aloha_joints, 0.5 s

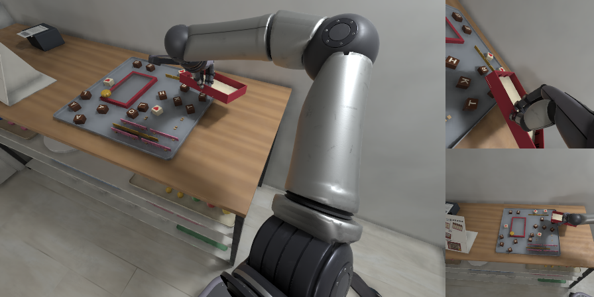R joints 151 50 20 94 -98 -73 94, 525 -403 942, 3 -6 -100, 42 -90 7, 0, tips 13 33 103, 18 44 105, 3 40 105, -11 38 102. Torso joints 649. Base. Head -46 52. Camera 103 -56 1316, 43 -44 -78, -72 -70 0
[2.633, 0.872, 0.354, 1.638, -1.717, -1.270, 1.637, 0.00, 0.013, 0.033, 0.103, 0.018, 0.044, 0.105, 0.003, 0.040, 0.105, -0.011, 0.038, 0.102, 0.649, 0.000, 0.000, 0.000, -0.801, 0.900]

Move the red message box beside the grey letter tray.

[2.634, 0.872, 0.353, 1.639, -1.718, -1.270, 1.638, 0.00, 0.010, 0.067, 0.083, 0.015, 0.017, 0.089, 0.004, 0.028, 0.098, -0.009, 0.033, 0.100, 0.649, -0.015, -0.012, 0.011, -0.800, 0.900]
